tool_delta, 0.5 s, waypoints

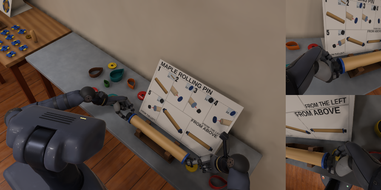R 204 938 431, -87 48 10, 46 73 50, 18, tips 14 23 124, 15 68 125, 6 44 65, -10 41 57, -22 41 52. L -63 933 667, 52 71 -47, -68 2 -74, 18, tips 16 -23 124, 14 -69 126, 6 -44 65, -10 -40 58, -21 -41 52. Base. Camera 1795, 0 76 65, 100 0 0

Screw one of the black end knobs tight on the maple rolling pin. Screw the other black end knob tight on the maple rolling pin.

R501501499529500529485t504529491i504474491m500500498r499502499l500500499 L499503500527500526485t501473492i505528489m500499498r499499498l500499499 B500500500
